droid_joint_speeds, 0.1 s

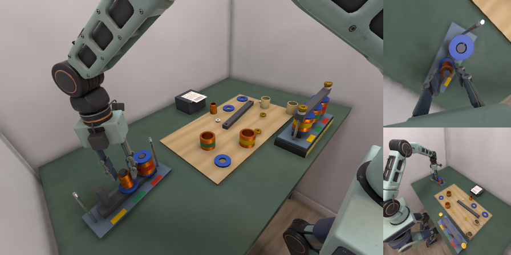R joints -32 48 -1 75 1 57 68, 545 314 895, 0 1 -100, -61 -79 0, 45. Torso joints 348. Base. Camera 130 384 1276, 64 -52 -57, -68 -73 -9

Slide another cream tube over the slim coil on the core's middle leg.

[0.00, -0.07, 0.00, -0.02, 0.00, 0.09, 0.00, 0.68, 0.000, 0.000, 0.000, 0.00]
